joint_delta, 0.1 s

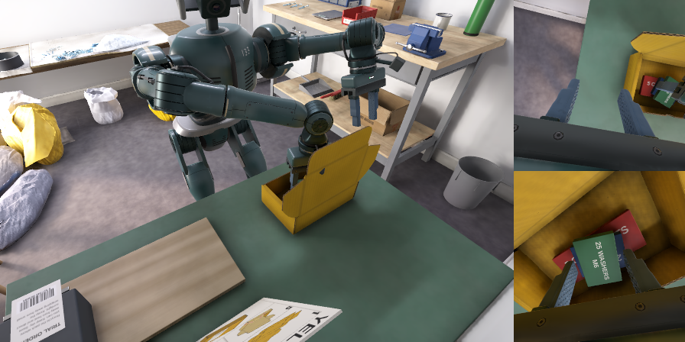R joints 107 5 -113 72 -67 76 -100, 510 12 50, 1 0 -100, -32 -95 0, 62. L joints 105 48 -81 106 -92 95 -123, 494 208 184, 34 0 -94, -1 -100 0, 52. Torso joints 279. Base. Camera 890 -380 580, -63 39 -67, 54 84 -1

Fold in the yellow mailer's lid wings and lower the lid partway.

R542514530502515548467490 L510433501441505512398500 B500500500
